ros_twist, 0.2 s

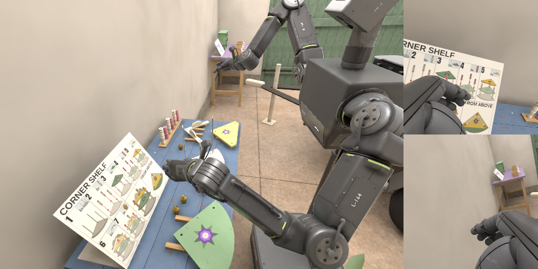R 450 -413 448, 86 -20 -47, -19 -98 6, 81, tips 13 -10 103, 18 89 104, 3 90 105, -11 90 102, -24 88 86. L 568 138 297, 0 -85 -53, -100 -4 6, 81, tips 13 10 103, 18 -89 104, 3 -89 105, -11 -90 102, -24 -88 86. Base. Camera 462 625 729, 7 -83 -55, -100 -5 -4

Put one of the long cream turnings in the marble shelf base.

right_twist: {linear: {x: -0.001, y: 0.000, z: -0.003}, angular: {x: 0.00, y: 0.00, z: 0.00}}
right_gripper: {position: 0.081}
right_thumb: {thumb_x: 0.000, thumb_y: 0.000, thumb_z: 0.000}
right_index: {index_x: 0.000, index_y: 0.000, index_z: 0.000}
right_middle: {middle_x: 0.000, middle_y: 0.000, middle_z: 0.000}
right_ring: {ring_x: 0.000, ring_y: 0.000, ring_z: 0.000}
right_little: {little_x: 0.000, little_y: 0.000, little_z: 0.000}
left_twist: {linear: {x: -0.001, y: -0.002, z: 0.001}, angular: {x: 0.00, y: 0.00, z: 0.00}}
left_gripper: {position: 0.081}
left_thumb: {thumb_x: 0.000, thumb_y: 0.000, thumb_z: 0.000}
left_index: {index_x: 0.000, index_y: 0.000, index_z: 0.000}
left_middle: {middle_x: 0.000, middle_y: 0.000, middle_z: 0.000}
left_ring: {ring_x: 0.000, ring_y: 0.000, ring_z: 0.000}
left_little: {little_x: 0.000, little_y: 0.000, little_z: 0.000}
cmd_vel: {linear: {x: -0.038, y: -0.289}, angular: {z: 0.50}}
